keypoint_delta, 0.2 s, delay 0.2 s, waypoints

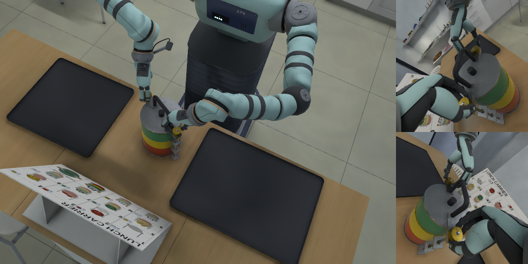R -89 942 669, 0 100 0, -6 0 -100, 24, tips 13 21 104, 21 60 106, 5 57 105. L 15 940 542, 0 100 0, 99 0 -15, 21, tips 19 -26 104, 20 -59 105, 5 -61 104. Base. Camera 1125, 7 87 49, 100 -8 0

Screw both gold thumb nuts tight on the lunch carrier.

R502500501501499504501499495t500500500i500499500m500500500 L498500497504500502495500501t499500500i499500500m500500500 B500500500
